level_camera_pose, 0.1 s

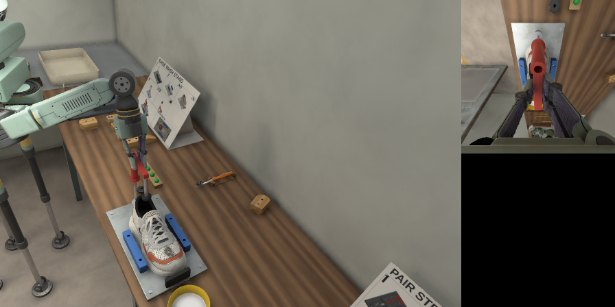R -204 653 752, 17 96 -24, 82 0 57, 15. Base. Camera 916, 8 61 79, 99 -13 0
R449663438517596476582500557015 B500500500

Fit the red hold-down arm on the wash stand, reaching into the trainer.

R449666438517596476582500557000
